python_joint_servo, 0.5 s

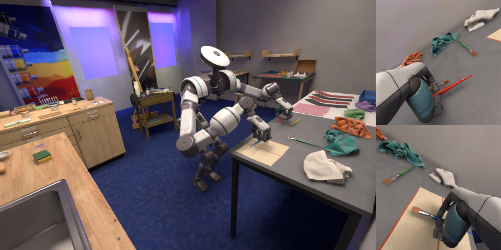R joints 84 43 -46 132 35 -106 66, 655 -140 838, 2 1 -100, 99 -13 2, 0, tips 24 43 134, 27 70 135, 9 55 81. L joints 71 60 -30 136 46 -94 57, 617 266 841, 0 0 -100, -100 -7 0, 0, tips 24 -42 133, 27 -71 135, 9 -55 81. Torso joints 282. Base. Camera 1107 -1068 1407, -72 57 -41, 65 76 -8
right.servo_j([1.463, 0.745, -0.802, 2.305, 0.609, -1.852, 1.153])
right.gripper.move(0.000)
right.move_thumb(0.024, 0.043, 0.134)
right.move_index(0.027, 0.070, 0.135)
right.move_middle(0.009, 0.055, 0.081)
left.servo_j([1.232, 1.051, -0.520, 2.382, 0.801, -1.644, 0.987])
left.gripper.move(0.000)
left.move_thumb(0.024, -0.042, 0.133)
left.move_index(0.027, -0.071, 0.135)
left.move_middle(0.009, -0.055, 0.081)
torso.move(0.282)
base.move(0.000, 0.000, 0.000)

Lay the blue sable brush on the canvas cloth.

right.servo_j([1.394, 0.770, -0.818, 2.343, 0.561, -1.835, 1.190])
right.move_thumb(0.025, 0.046, 0.133)
right.move_index(0.027, 0.067, 0.134)
right.move_middle(0.009, 0.054, 0.082)
left.servo_j([1.233, 1.050, -0.521, 2.383, 0.800, -1.646, 0.987])
left.move_thumb(0.024, -0.045, 0.132)
left.move_index(0.027, -0.068, 0.134)
left.move_middle(0.009, -0.055, 0.082)
